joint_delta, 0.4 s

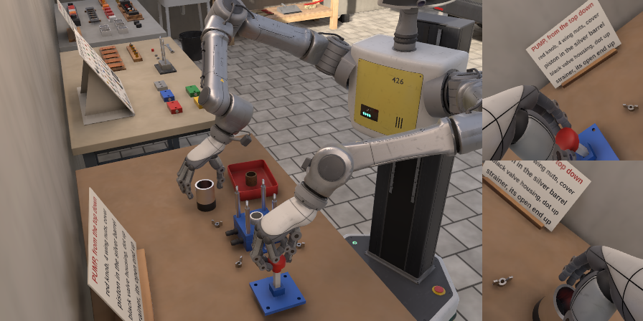R joints 112 52 -116 94 -103 57 -88, 684 -183 64, -1 0 -100, 93 -37 -1, 71, tips 12 8 134, 25 94 136, 6 95 135, -11 95 131. L joints 98 58 -97 91 83 -43 39, 788 198 121, 0 0 -100, -93 37 0, 28, tips 15 -27 134, 26 -71 135, 7 -71 135, -11 -47 60. Torso joints 616. Camera 1304 718 785, -55 -66 -51, -75 66 -5

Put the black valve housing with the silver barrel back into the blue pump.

R468477485500454474553501t500500500i500500500m500500500r500500500 L500501500501500500500485t498466488i497519494m499515494r500500500
